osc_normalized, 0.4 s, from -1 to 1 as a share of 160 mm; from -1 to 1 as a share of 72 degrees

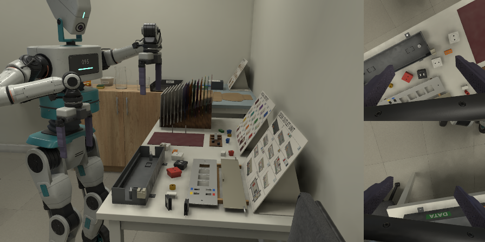R 360 -322 158, 0 0 -100, 0 100 0, 128. L 471 50 336, 0 0 -100, 0 100 0, 128. Base. Camera 1183 -1200 579, -39 88 -26, 91 41 1

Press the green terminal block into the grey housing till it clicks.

[-0.007, -0.003, 0.003, 0.000, 0.000, 0.000, -1.00, -0.001, -0.006, 0.001, 0.000, 0.000, 0.000, -1.00, 0.559, -0.064, -0.179]
